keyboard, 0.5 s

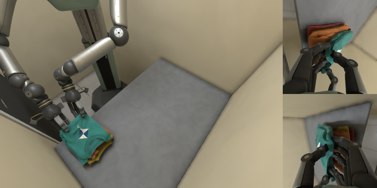R -398 667 246, 50 67 -55, -55 73 40, 5, tips 0 -10 144, 23 12 145, 0 13 148, -23 2 145. L -337 666 326, 33 69 -64, 68 -65 -34, 5, tips 0 7 144, 23 -8 144, 0 -15 147, -23 -3 146. Base. Camera 785, -1 82 57, 100 2 0

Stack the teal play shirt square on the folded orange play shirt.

R> a3 f8 w3 x5 L> a3 f9 w2 x5
